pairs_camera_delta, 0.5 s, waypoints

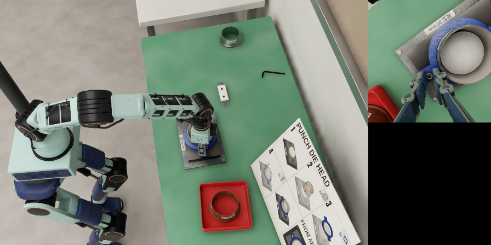R 71 97 1565, 7 53 85, 18 -84 51, 16. Base. Camera 1446, -8 -53 -85

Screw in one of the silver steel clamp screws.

position x=+0 y=+0 z=+0 rotation rx=-4.9 ry=-35.4 rz=-57.2
